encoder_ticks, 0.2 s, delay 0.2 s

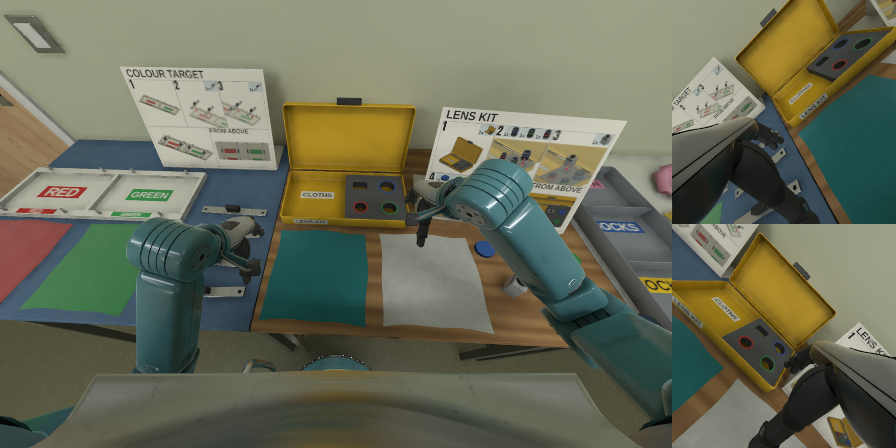R joints 35 33 -34 134 22 -105 48, 437 -179 150, 0 0 -100, 100 0 0, 96, tips 15 -12 123, 21 106 124, 4 106 125. L joints 7 9 -15 144 -1 -109 17, 369 184 113, -4 0 -100, -100 0 4, 96, tips 15 12 123, 21 -106 124, 4 -106 125. Torso joints 312. Base. Head 0 55. Camera 138 0 557, 57 0 -82, 0 -100 0
2443,2421,1663,3571,2293,851,2590,96,15,-12,123,21,106,124,4,106,125,2133,2149,1875,3685,2032,813,2242,96,15,12,123,21,-106,124,4,-106,125,312,0,0,2048,2047,2674

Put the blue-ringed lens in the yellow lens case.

2413,2457,1693,3592,2314,869,2586,83,15,-1,124,21,94,125,4,95,125,2132,2150,1875,3684,2032,814,2243,96,15,12,123,21,-106,124,4,-106,125,312,0,0,2048,2048,2674
